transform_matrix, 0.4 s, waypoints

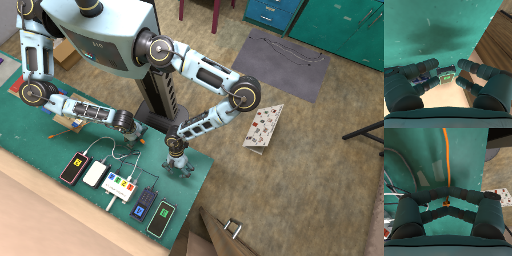R 270 122 840, 0 0 -100, -97 23 0, 0, tips 19 -4 110, 19 7 110, -19 5 105, -19 -5 105. L 361 383 868, 49 23 -84, 2 96 27, 28, tips 19 22 109, 19 -22 109, -19 -22 109, -19 22 109. Base. Camera 424 477 1774, -30 -13 -95, -38 93 -1
right matrix: -0.233 -0.973 0.000 0.270 -0.973 0.233 -0.001 0.122 0.001 0.000 -1.000 0.840; gripper: 0.000; thumb: 0.019 -0.004 0.110; index: 0.019 0.007 0.110; middle: -0.019 0.005 0.105; ring: -0.019 -0.005 0.105
left matrix: -0.872 0.020 0.488 0.361 0.151 0.961 0.230 0.383 -0.465 0.274 -0.842 0.868; gripper: 0.028; thumb: 0.019 0.022 0.109; index: 0.019 -0.022 0.109; middle: -0.019 -0.022 0.109; ring: -0.019 0.022 0.109
base: 0.000 0.000 0.000

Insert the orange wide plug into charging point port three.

right matrix: -0.233 -0.973 -0.001 0.266 -0.973 0.233 -0.002 0.103 0.002 0.001 -1.000 0.805; thumb: 0.019 0.010 0.097; index: 0.019 -0.014 0.090; middle: -0.019 -0.006 0.095; ring: -0.019 0.006 0.095
left matrix: -0.872 0.020 0.488 0.361 0.151 0.961 0.230 0.383 -0.465 0.275 -0.842 0.868
